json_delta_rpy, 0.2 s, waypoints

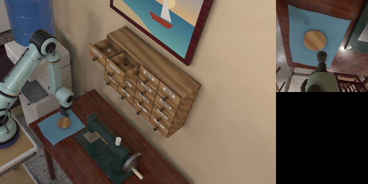R 633 -82 96, 0 0 -100, 41 -91 0, 40. Camera 100 -1039 1567, 52 42 -74, 73 -67 13

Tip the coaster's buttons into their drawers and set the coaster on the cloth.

{"done": true}
